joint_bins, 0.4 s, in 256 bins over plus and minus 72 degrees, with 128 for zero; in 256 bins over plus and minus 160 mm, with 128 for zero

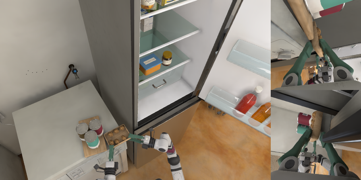R joints 104 -2 69 -108 66 -95, 347 223 10, 4 100 0, 0 0 -100, 26. L joints 76 139 111 -77 75 -49, 247 320 11, 97 24 0, 0 0 100, 22. Torso joints 124. Camera -122 85 1145, 59 14 -79, 23 -97 0

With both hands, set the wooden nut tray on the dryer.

128 128 128 128 128 128 92 129 126 128 128 129 127 92 128
